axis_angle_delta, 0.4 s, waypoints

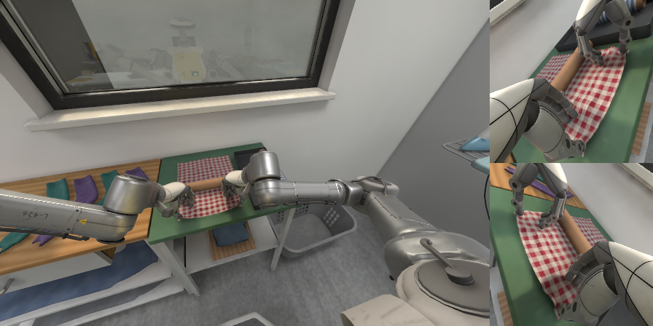R 522 -86 16, 0 0 -100, 81 58 0, 38, tips 14 22 134, 25 77 135, 6 76 135, -11 74 131. L 520 93 16, 0 0 -100, -83 56 0, 36, tips 14 -23 134, 24 -76 135, 7 -75 135, -11 -73 132. Base. Camera 136 -22 511, 74 -20 -64, -26 -97 0

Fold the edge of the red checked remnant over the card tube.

right position: 0.3 0.3 -0.3; rotation: -0.32 0.69 0.65 0.2; gripper: 2.5; thumb: 0.1 0.7 0.0; index: 0.0 -0.8 0.0; middle: 0.0 -0.7 0.0; ring: 0.0 -0.8 0.0
left position: 0.3 -0.3 -0.3; rotation: -0.92 -0.36 0.13 0.5; gripper: 2.4; thumb: 0.1 -0.5 0.0; index: 0.0 0.7 0.0; middle: 0.0 0.7 0.0; ring: 0.0 1.0 0.0
base: 0.0 0.1 0.0
